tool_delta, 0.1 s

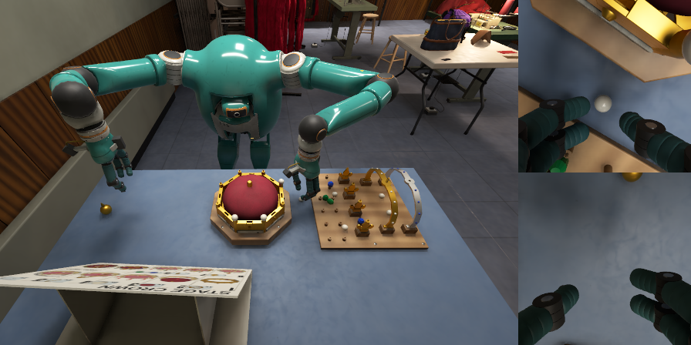R -382 451 447, -1 100 1, -27 -1 96, 40, tips 0 -29 146, 12 28 147, -12 28 147. L 130 569 502, 0 100 -1, -50 1 86, 23, tips 0 20 145, 12 -19 147, -12 -20 147. Base. Camera 1421, -1 70 72, 100 2 0

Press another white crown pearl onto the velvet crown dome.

R500500500500500500501t500500500i500500500m500500500 L500500500499499501501t500500500i500500500m500500500 B500500500
